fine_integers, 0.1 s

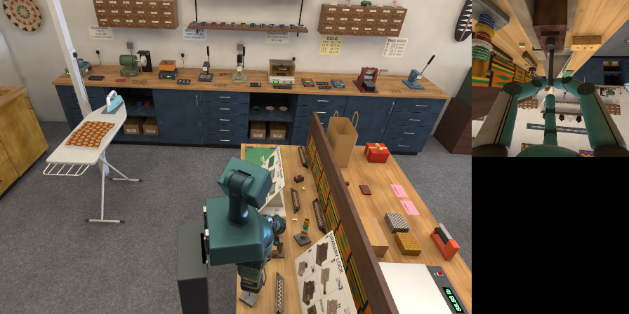R 327 447 199, 25 76 -60, -77 53 36, 20, tips 0 -15 152, 12 7 152, -22 13 152. Base. Camera -84 -586 1411, 14 80 -59, 99 -15 3
32679,44734,19928,-9182,21985,9070,2012,0,-1502,15237,1242,717,15220,-2227,1286,15249,0,0,0

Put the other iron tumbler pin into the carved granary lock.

32679,44744,19317,-9187,21986,9068,566,0,-779,14909,231,169,14652,-2204,1304,15253,0,0,1
